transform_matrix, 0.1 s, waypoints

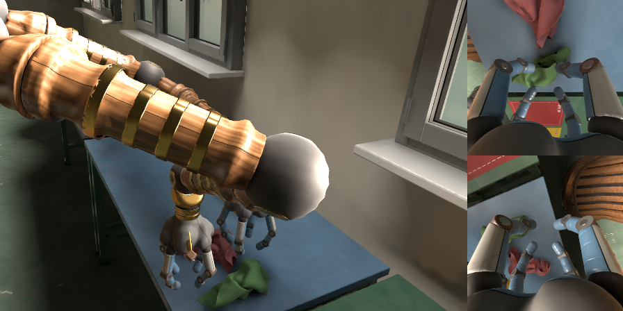R 456 -119 129, 0 0 -100, -46 89 0, 56, tips 0 -38 179, 38 0 179, 0 38 179, -38 0 179. L 656 -65 139, 0 1 -100, 70 71 0, 64, tips 0 42 179, 42 0 179, 0 -42 179, -42 0 179. Base. Camera 159 -847 808, 45 80 -40, 88 -47 6
right matrix: -0.889 -0.457 0.001 0.456 -0.457 0.889 0.003 -0.119 -0.002 0.002 -1.000 0.129; gripper: 0.056; thumb: 0.000 -0.038 0.179; index: 0.038 0.000 0.179; middle: 0.000 0.038 0.179; ring: -0.038 0.000 0.179
left matrix: -0.711 0.703 -0.003 0.656 0.703 0.711 0.005 -0.065 0.005 0.002 -1.000 0.139; gripper: 0.064; thumb: 0.000 0.042 0.179; index: 0.042 0.000 0.179; middle: 0.000 -0.042 0.179; ring: -0.042 0.000 0.179
base: 0.000 0.000 0.000

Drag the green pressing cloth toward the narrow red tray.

right matrix: -0.889 -0.457 0.001 0.456 -0.457 0.889 0.002 -0.118 -0.002 0.001 -1.000 0.129; thumb: 0.000 -0.037 0.180; middle: 0.000 0.038 0.178
left matrix: -0.711 0.703 0.007 0.658 0.703 0.711 0.006 -0.061 -0.001 0.010 -1.000 0.135
base: 0.000 0.000 0.001
